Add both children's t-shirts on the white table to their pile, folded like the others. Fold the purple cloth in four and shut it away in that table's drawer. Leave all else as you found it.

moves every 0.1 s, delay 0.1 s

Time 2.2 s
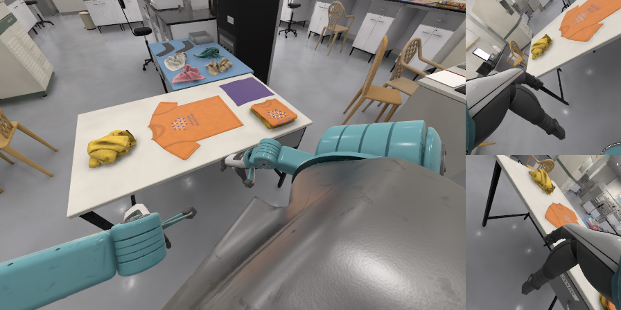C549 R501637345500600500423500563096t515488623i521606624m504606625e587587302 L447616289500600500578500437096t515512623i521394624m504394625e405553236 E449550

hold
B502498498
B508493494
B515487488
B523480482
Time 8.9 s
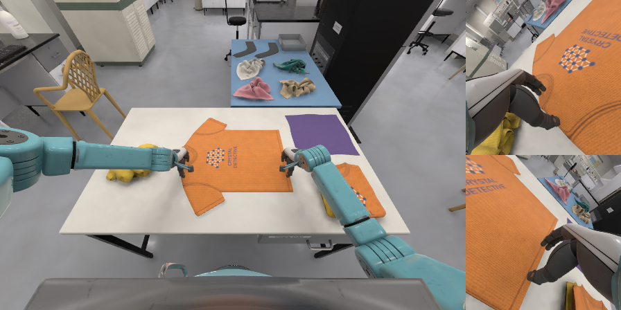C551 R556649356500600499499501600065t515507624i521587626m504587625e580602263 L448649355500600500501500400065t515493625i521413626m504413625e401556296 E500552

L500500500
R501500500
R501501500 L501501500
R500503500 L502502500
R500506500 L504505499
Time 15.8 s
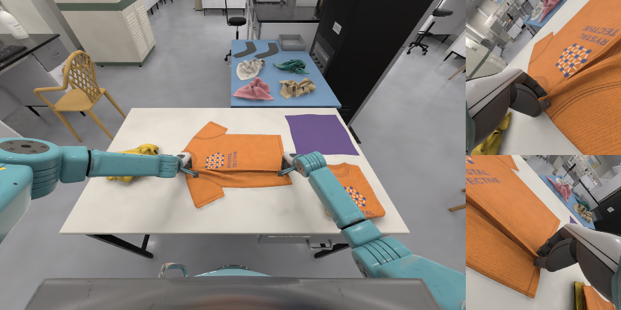C551 R556655356500600501499499600000t515536625i522550626m506551626e578602263 L451656355500600501500501400000t516456621i516441625m503445624e405562297 E500552

L498503499
hold
hold
L498504500
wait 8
L499503499
hold
hold
L499504500
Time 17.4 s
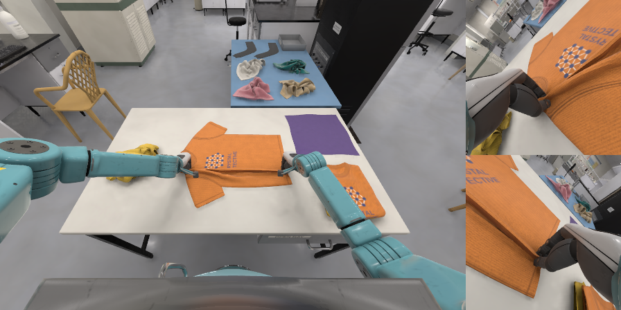C551 R556655356500600501499499600000t515536625i522550626m506551625e578602263 L451656355500600501501501400000t516455621i516441625m503445624e405562296 E500552

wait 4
R501499499 L498499500
R501494499 L498494500
R501486500 L498486500
R500481500 L499480500
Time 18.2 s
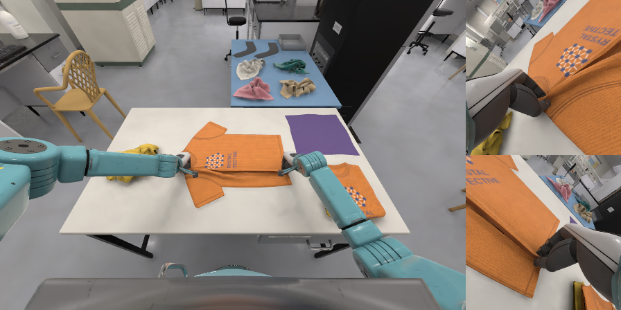C551 R556654356500600500499500600000t515536625i522550626m506551626e579602262 L451654354500600500501500400000t516455621i516441625m503445624e403560296 E500552

R500478500 L499478501
R500478500499500500500 L499478501499500500500
R501478500 L499478501e494483502
R500478500 L499478500
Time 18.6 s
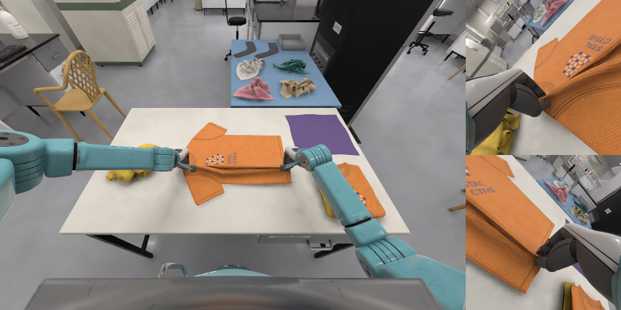C551 R556646356500600500499500600000t515536625i522550626m506551626e580602263 L451646355500600500501500400000t516455621i516441625m503445624e401556296 E500552

R500479500 L500478500
R500480500 L499479501
R501483500 L499483501
R501487500 L500488500
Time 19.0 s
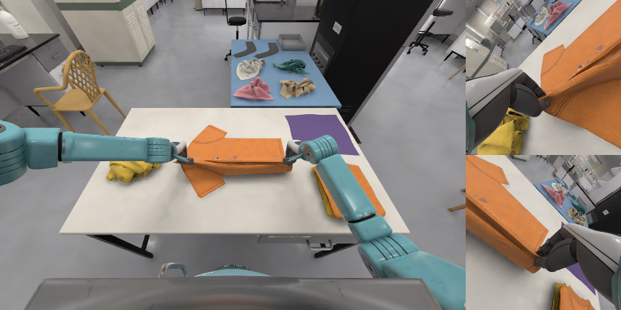C551 R556637356500600500499500600000t515536625i522550626m506551626e582601264 L450637355500600500501500400000t516455621i516441625m503445624e398550296 E500552

R501493500 L500493500
hold
hold
hold
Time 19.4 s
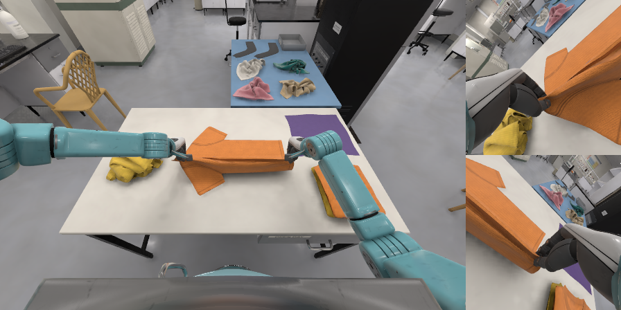C551 R556633356500600500499500600000t515536625i522550626m506551626e582600265 L450633355500600500501500400000t516455621i516441625m503445624e397548296 E500552

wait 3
R500493500 L500493500
R500485500 L500485500
R500475501 L500475500e495483500
R499469500 L500469500e495479500
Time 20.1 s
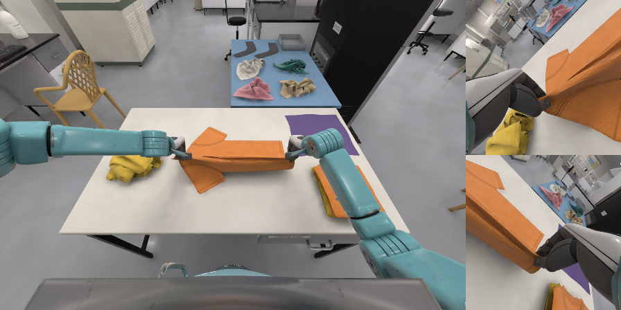C551 R556630356500600500499500600000t515536625i522550626m506551626e582600266 L450630355500600500501500400000t516455621i516441625m503445624e396547296 E500552

R499465500 L501465500
R500465500 L500464500
R500465500 L500465500
R500466500 L500466500
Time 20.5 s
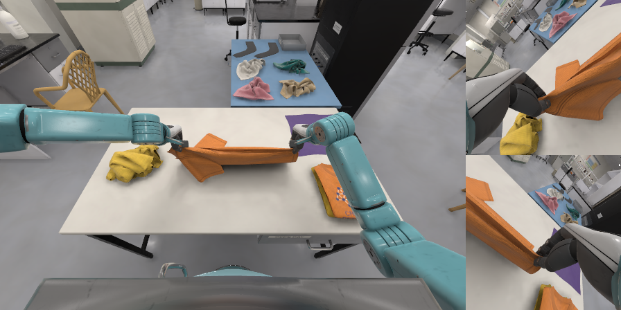C551 R556616356500600500499500600000t515536625i522550626m506551626e583597270 L451616355500600500501500400000t516455621i516441625m503445624e393538295 E500552

R500472501 L501472500
R500480501 L501480500e499487499
R500489500 L500489501
hold
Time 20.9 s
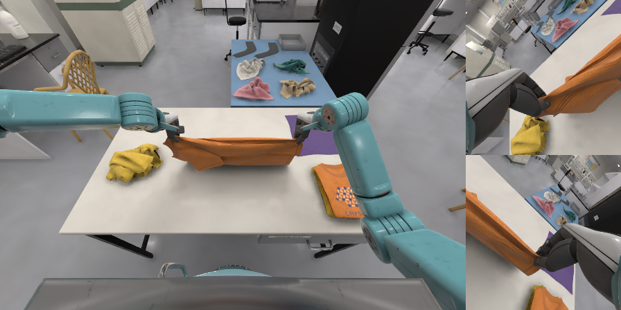C551 R556605356500600500499500600000t515536625i522550626m506551626e583593276 L451605355500600500501500400000t516455621i516441625m503445624e392532294 E500552

R500500500500501500500
hold
hold
R500500500
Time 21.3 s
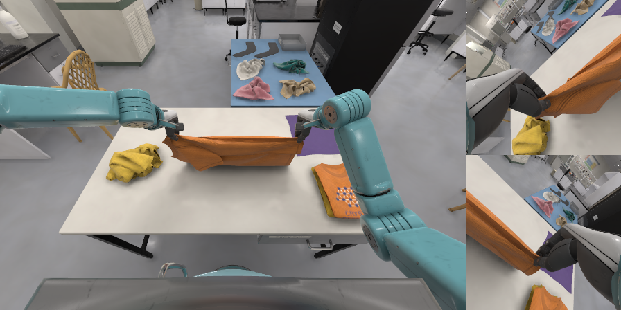C551 R556604356500600500500500600000t515536625i522550626m506551626e583593276 L451603355500600500501500400000t516455621i516441625m503445624e392531293 E500552

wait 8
R500494499501500500500 L500494498501500500500
R500486497503500500500 L500487497503500500500
R500478494505500500500 L500478494505500500500
R500473492506499500500 L500472492506500500500
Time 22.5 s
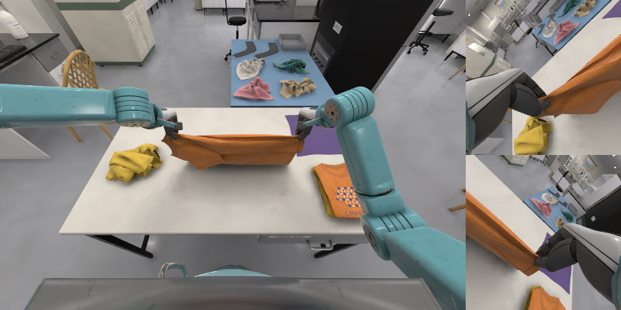C551 R556600355500600503500497600000t515536625i522550626m506551626e583593276 L451600354500600502501502400000t516455621i516441625m503445624e391530293 E500552

R500470491506499500500 L500470491506500500500
R501470491506500500500 L500471491506500501500e493488492
R501471490506500500500 L500471490507500501500e493487492
R500471489506500500500 L500470489507500500500e493489490
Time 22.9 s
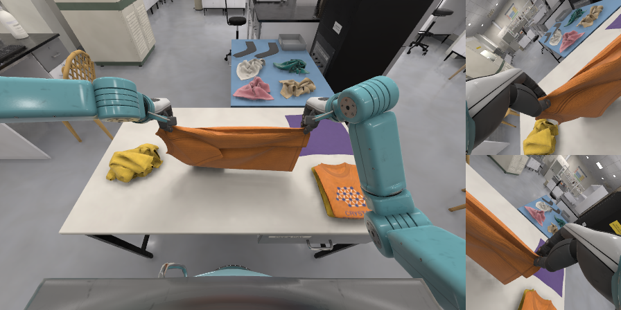C551 R556588352500599512500488599000t515536625i522550626m506551626e585592277 L451588351500599512500512401000t516455621i516441625m503445624e387526289 E500552

R500471489506500500500 L500471489506500500500e493489490
R500471489507500500500 L500472489506500500500
R500472488507500500500 L500473487507500500500
R500471487507500500500 L500471487507500500500
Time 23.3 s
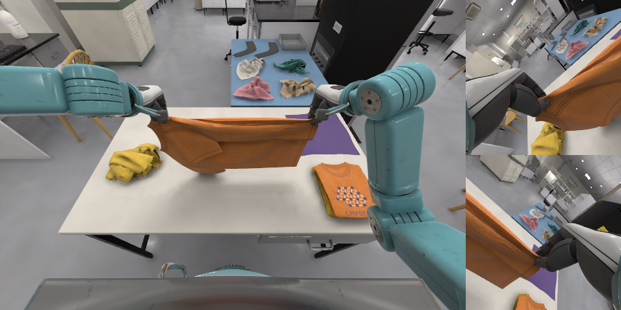C551 R556573346500597523500477597000t515536625i522550626m506551626e586589279 L451573345500597523500523403000t516455621i516441625m503445624e383520283 E500552

R500472485507500500500 L500472485507500500500
R500474485507500500500 L500474485507500500500
R500479488506500500500 L500479488506500500500
R500485491504500500500 L500485491504500500500
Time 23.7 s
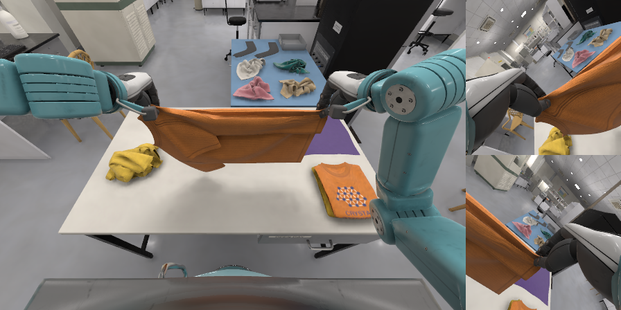C551 R556562341500594533500467594000t515536625i522550626m506551626e587587282 L451563340500595533500533405000t516455621i516441625m503446624e380518280 E500552

R500493495 L501492495
hold
L500500500
R500500500
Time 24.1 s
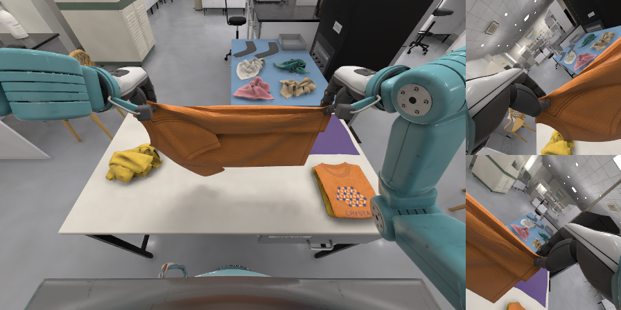C551 R556561340500594534500466594000t515536625i522550626m506551626e587586282 L451561339500594534500534406000t516455621i516441625m503446624e380517279 E500552

hold
hold
hold
hold
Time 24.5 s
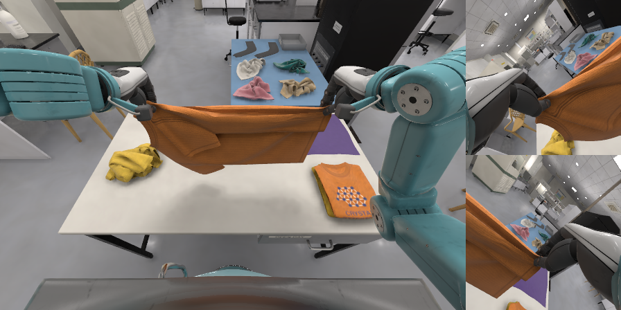C551 R556561340500594534500466594000t515536625i522550626m506551626e587586283 L451561339500594534500534406000t516455621i516441625m503446624e380518279 E500552

hold
hold
hold
hold
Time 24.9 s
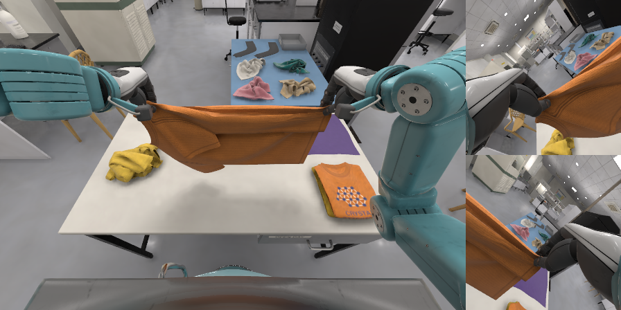C551 R556561340500594534500466594000t515536625i522550626m506551626e587586283 L451561339500594534500534406000t516455621i516441625m503446624e380518279 E500552

hold
hold
hold
hold
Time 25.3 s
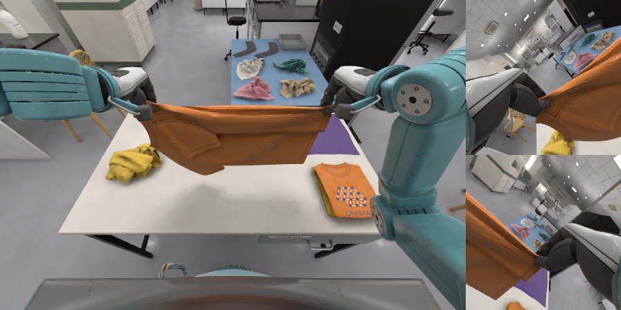C551 R556561340500594534500466594000t515536625i522550626m506551626e587586283 L451561339500594534500534406000t516455621i516441625m503446624e380518279 E500552

hold
hold
hold
hold
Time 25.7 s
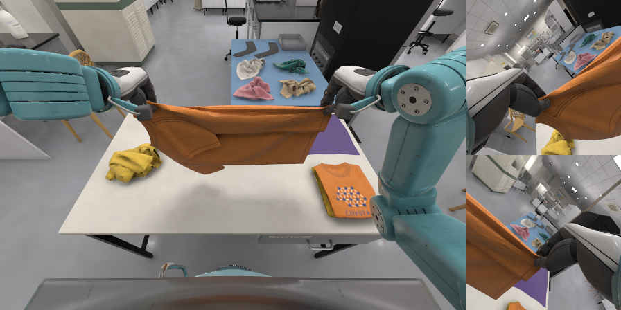C551 R556561340500594534500466594000t515536625i522550626m506551626e587586283 L451561339500594534500534406000t516455621i516441625m503446624e380518279 E500552

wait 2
B497500500
B488500500
B473500500
B458500500
B448500500
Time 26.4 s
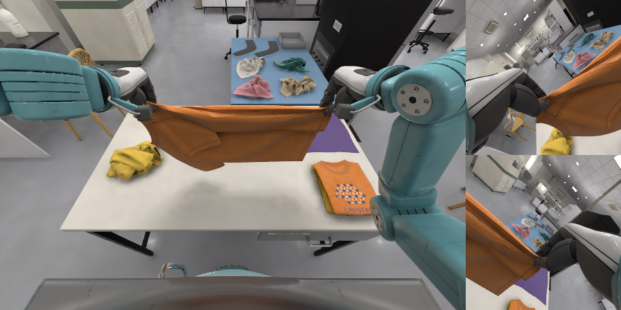C552 R556561340500594533500467594000t515536625i522550626m506551626e587586279 L451561339500594533500533406000t516455621i516441625m503446624e380517275 E500552

B445500499
B447500499
B454500500
B465500500
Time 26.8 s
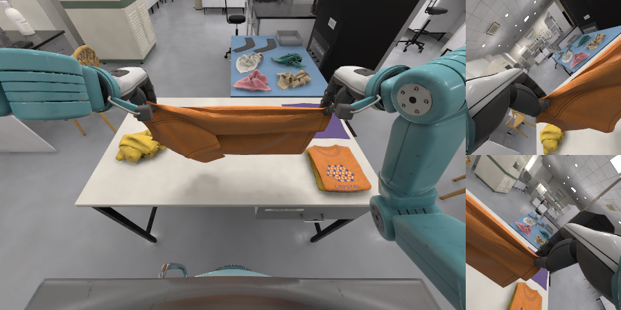C551 R556561340500594534500466594000t515536625i522550626m506551626e587586283 L451561339500594534500534406000t516455621i516441625m503446624e380518279 E500552

B481500500
hold
hold
hold
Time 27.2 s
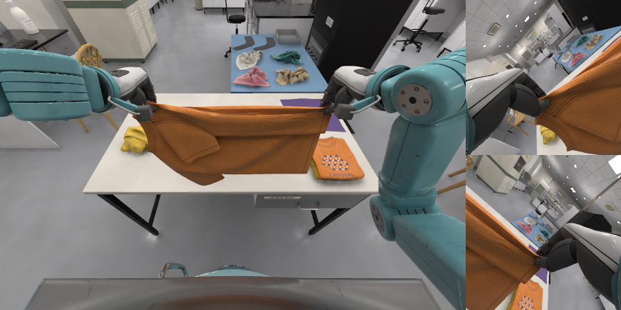C551 R556560340500594534500466594000t515536625i522550626m506551626e587586283 L451560339500594534500534406000t516455621i516441625m503446624e380518280 E500552

hold
hold
hold
hold
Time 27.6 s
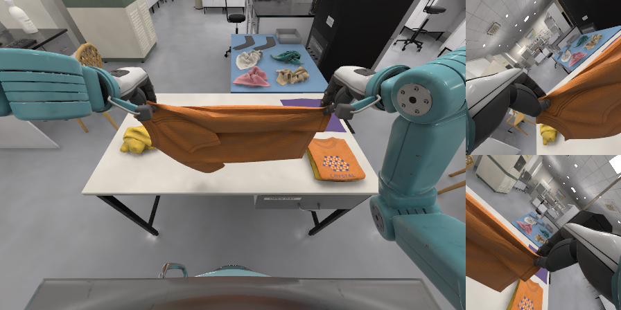C551 R556561340500594534500466594000t515536625i522550626m506551626e587586283 L451561339500594534500534406000t516455621i516441625m503446624e380518279 E500552

hold
R500504501 L500504501
R500510503 L500510503
R500517507 L500517507
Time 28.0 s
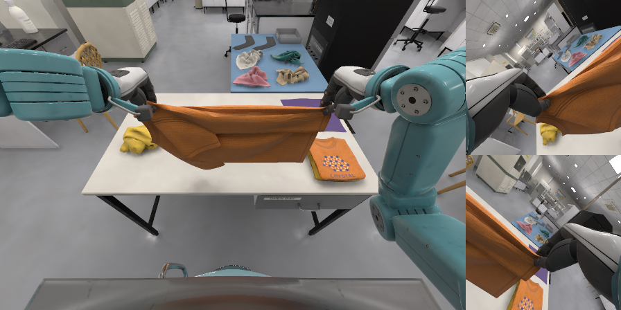C551 R556561340500594534500466594000t515536625i522550626m506551626e587587282 L451561339500594534500534406000t516455621i516441625m503446624e380518279 E500552

R500521509 L500521510
R500522512 L500521513
R500520514 L500520515
R500517518 L500517518
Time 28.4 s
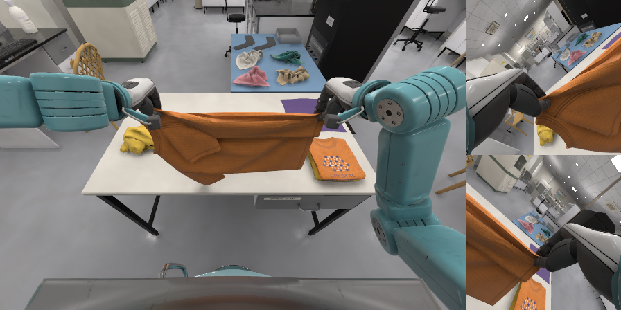C551 R556569344500594534499466594000t515536625i522550626m506551626e588591277 L451569343500594534500534406000t516455621i516441625m503446624e381522282 E500552

R500514520 L499515520e507503508
R500513521 L500513521e507502509
R500512522 L500511522
R500513522 L500512521
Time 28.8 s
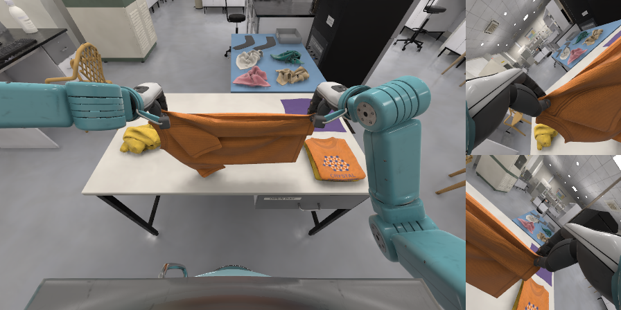C551 R556576352500594534500466594000t515536625i522550626m506551626e587592275 L451576351500594534500534406000t516455621i516441625m503446624e384524285 E500552

R500513521 L499513521
R500514520 L499515520
R500515519 L500516519
R500516519501500500500 L500516519
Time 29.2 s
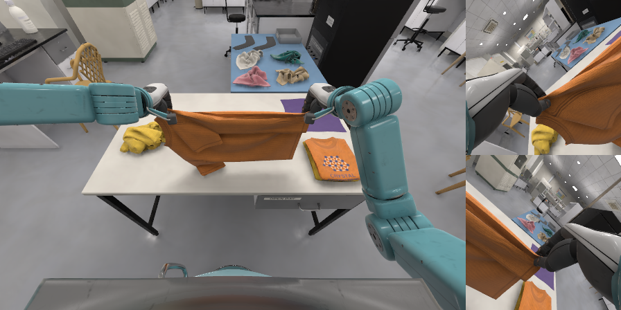C551 R556582362500594533500467594000t515536625i522550626m506551626e585593276 L451582361500594534500534406000t516455621i516441625m503446624e387528289 E500552

R500517518 L500517518
R500517518 L499517518e510507509
R500517518 L500517518e510506509
R500517518 L500517518
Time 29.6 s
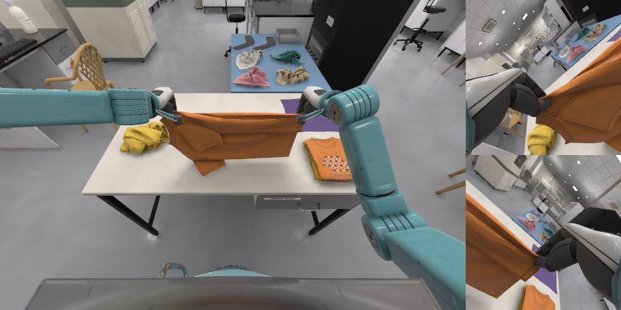C551 R556588368500594534500466594000t515536625i522550626m506551626e584593276 L451589368500594534500534406000t516455621i516441625m503446624e390531292 E500552

R500518517 L500518517
R500518517 L499517517
R500517517 L500517517
R500517518 L500517518
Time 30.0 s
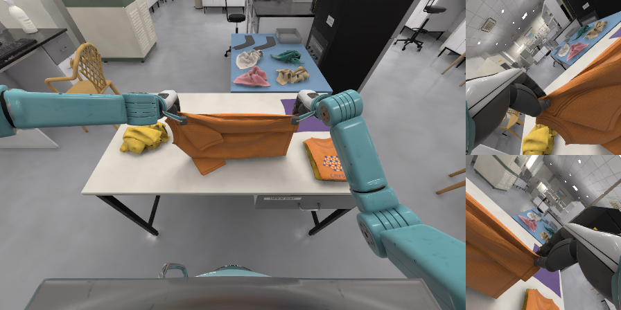C551 R556596376500594534499466594000t515536625i522550626m506551626e582593278 L451596375500594534500534406000t516455621i516441625m503446624e394534295 E500552

R500517518 L500517518
R500517518 L500517518
R500517518 L499517518e514509508
R500517518 L500518518e515509508
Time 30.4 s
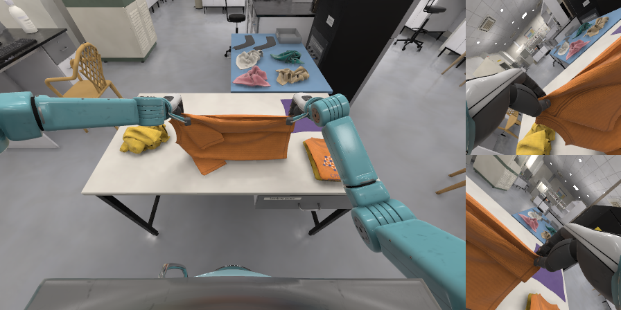C551 R556603383500594534500466594000t515536625i522550626m506551626e579592280 L451603383500594534500534406000t516455621i516441625m503446624e399539299 E500552

R500517518 L500517518e515510507
R500518517 L499518518e516512507
R500516517 L499516518501499500500
R500514514 L500514514
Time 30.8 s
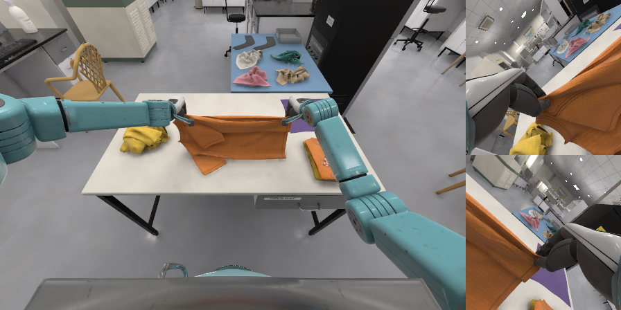C551 R556610391500594534500466594000t515536625i522550626m506551626e576590284 L451611391500594534500534406000t516455621i516441625m503446624e405543302 E500552

R500510510 L500509510
R500505505 L500505505
hold
hold
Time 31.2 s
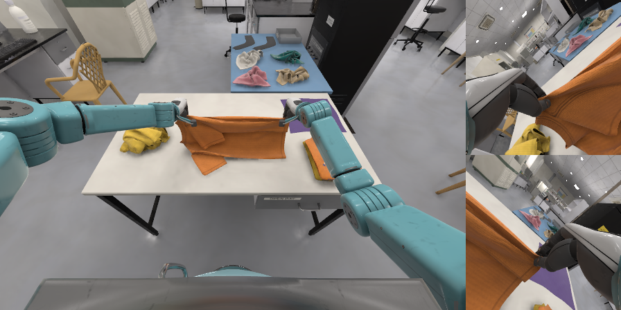C551 R556615396500594534500466594000t515536625i522550626m506551626e574588286 L451615395500594534501534406000t516455621i516441625m503446624e410547303 E500552

hold
hold
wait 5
R500504497 L500503497
R500508493501500500500 L500507493501501500500
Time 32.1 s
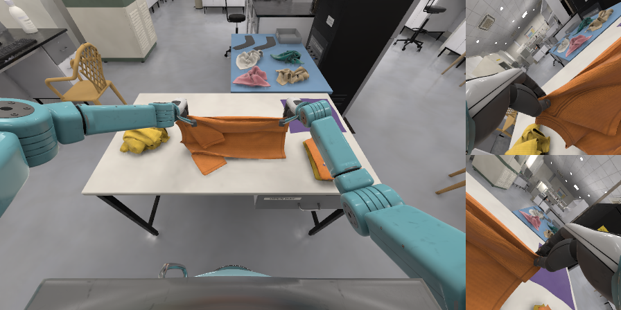C551 R556615396500594534500466594000t515536625i522550626m506551626e574588287 L451615395500594534501534406000t516455621i516441625m503446624e410547303 E500552

R500512488502500500500 L500511488502501500500
R500514485503500500500 L500514485503500500500
R500516484503500500500 L500516484503500500500
R501517483503500500500 L500516483503500500500
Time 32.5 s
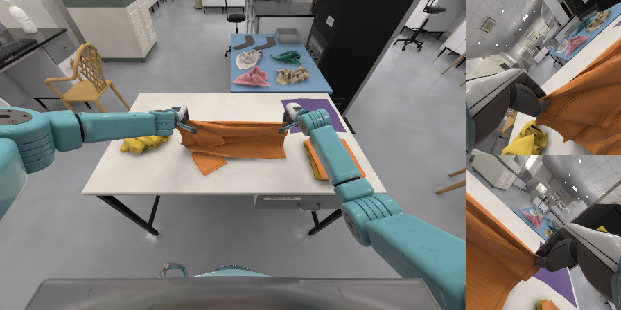C551 R556619391500593537499463593000t515536625i522550626m506551626e574592281 L451619391500593537500537407000t516455621i516441625m503446624e407551301 E500552

R501516483503500500500 L500516483503500500500
R500516483503500500500 L500516483503500500500e494511493
R500516483504500500500 L500516483504500500500e495511493
R500516483504500500500 L500516483504500500500
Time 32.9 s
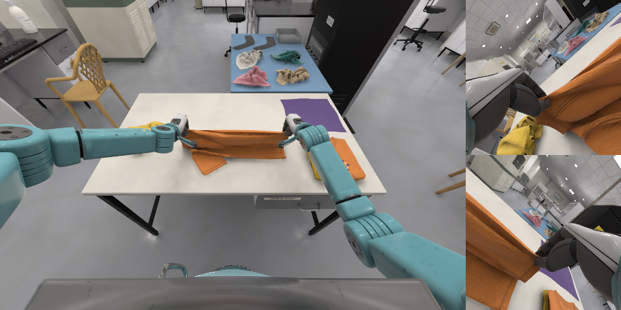C551 R556626385500591541500459591000t515536625i522550626m506551626e575598273 L450626384500591541500541409000t516455621i516441625m503446624e404556298 E500552

R500516482503500500500 L500517482503500500500
R500516482503500500500 L500516482503500500500
R500516482504500500500 L500515483504500500500
R500515483505500500500 L500515482505500500500
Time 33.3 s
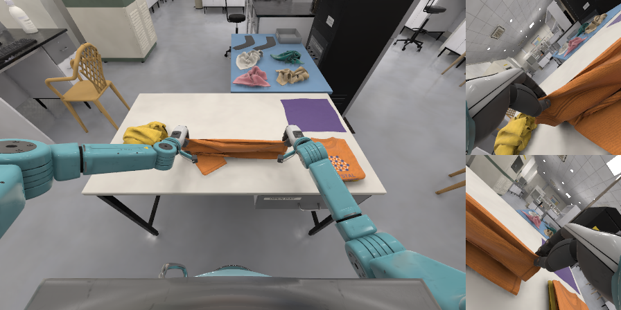C551 R556633377500589545500455589000t515536625i522550626m506551626e575602264 L451633377500589545500545411000t516455621i516441625m503446624e402562295 E500552

R500515482505500500500 L500516482505500500500
R500516482506500500500 L500516482506500500500e499514492
R500516481506500500500 L500515482506500500500e500513492
R501515481506500500500 L500515481506500500500e500514491
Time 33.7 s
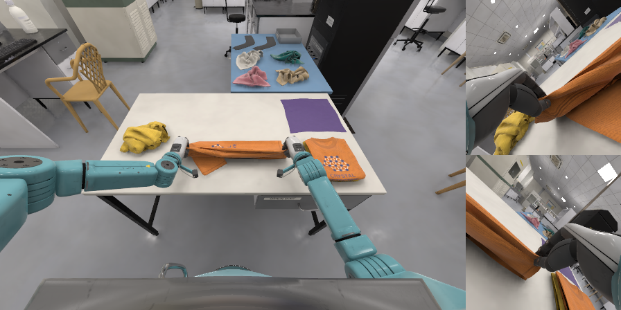C551 R556639370500585552500448585000t515536625i522550626m506551626e573606254 L451639370500585552500552415000t516455621i516441625m503446624e401568291 E500552

R500513481506500500500 L500514481506500500500e500514490
R500514480506500500500 L500514480505500500500e500514490
R500513480505500500500 L500512480505500500500e501513490
R500512480505500500500 L499511480505500500500e501512491
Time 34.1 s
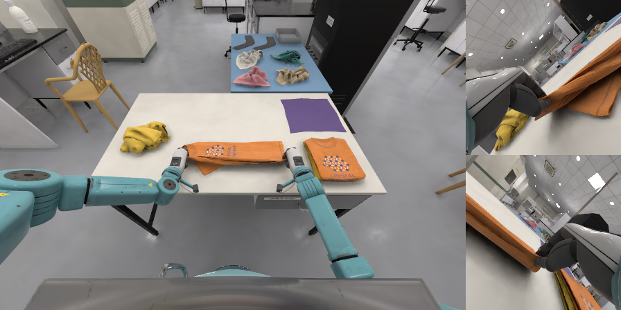C551 R556645362500581559499441581000t515536625i522550626m506551626e568609244 L451645362500581559500559419000t516455621i516441625m503446624e401574287 E500552

R500509483504500500500 L500509483505500500500e501510493
R500506488503500500500 L500507487
R501502494502500500500 L500503494502500500500
R500501498
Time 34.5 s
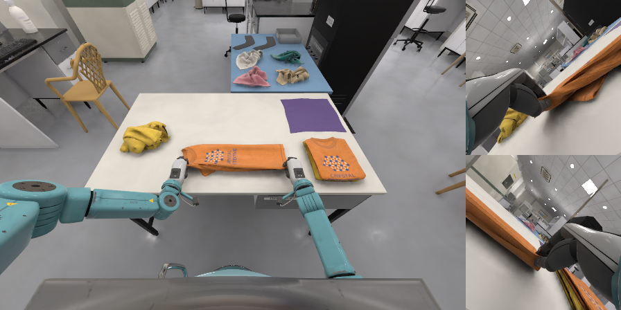C551 R556648355499577564499436577000t515536625i522550626m506551626e563610237 L451648355500577564500564423000t516455621i516441625m503446624e401578284 E500552

hold
hold
L500500500
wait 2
R500500501
hold
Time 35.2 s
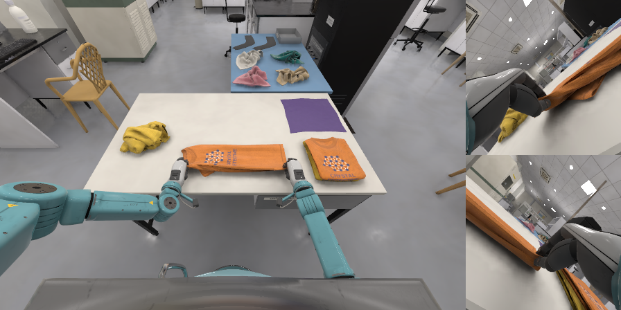C551 R556649355499577564499436577000t515536625i522550626m506551626e563610236 L451648354500576564500564424000t516455621i516441625m503446624e401578283 E500552

hold
hold
R500500498501500500500 L500500498
R501500495502500500500 L500501496501499500500
R501500492503500500500 L500502492503499500500
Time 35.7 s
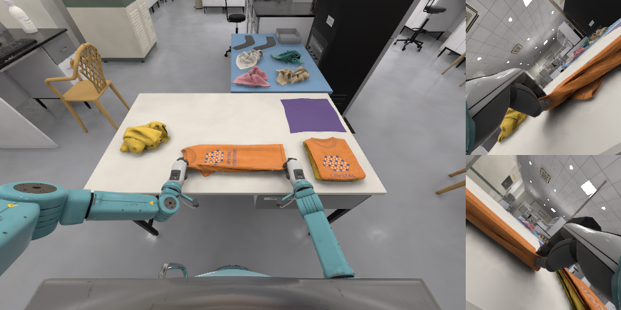C551 R556649355500576565499435576000t515536625i522550626m506551626e562610235 L451648354500576565500565424000t516455621i516441625m503446624e401579283 E500552

R500501490504500500500 L500501490504500500500
R500502489504500500500 L500501489504500500500
R500501490504500500500 L500501490504500500500
R500501491503500500500 L500502492503500500500
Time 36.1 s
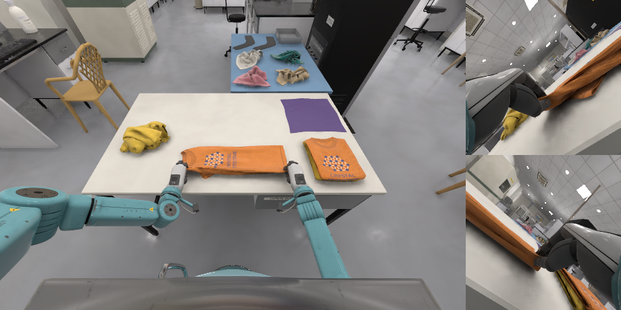C551 R556649351499573569499431573000t515536625i522550626m506551626e559610231 L451649350500573568500568427000t516455621i516441625m503446624e401581281 E500552

R500500494502500500500 L500502494502500500500
R500500497
hold
hold
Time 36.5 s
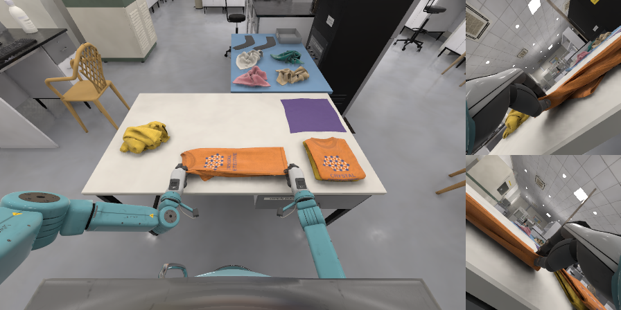C551 R556649349499571571499429571000t515536625i522550626m506551626e558610230 L451649348500571570500570429000t516455621i516441625m503446624e402582280 E500552

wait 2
Rt504533484i497479489m499490494 Lt502480490i504521491m501507496
Rt502515494i499499499m499502498 Lt500496498i504510496m500497499
Rt500492500i499514501m498513500 Lt498516503i503493500m501486501
Rt500484500i500519501m499517500 Lt495523503i499487500m501485501
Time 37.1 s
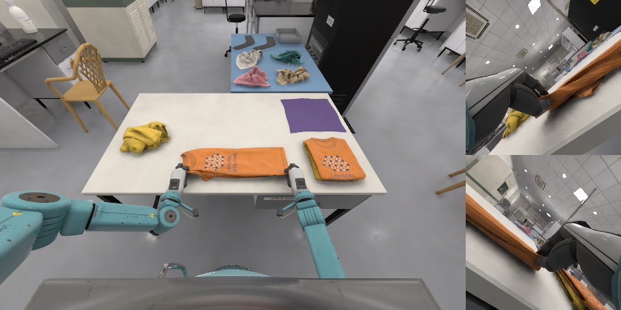C551 R556649349499571570499430571000t515538624i521552626m505554625e558610230 L451649348500571570500570429000t519456621i522441625m503443624e402582280 E500552

Rt500480501i499521499m499517500 Lt496525503i500485500m501485501
Rt500487500i500513499 Lt499514501i500491500m500492500
Rt500496500i500505499m500505500 Lt500505500i500497500m500497500
Lt501500500
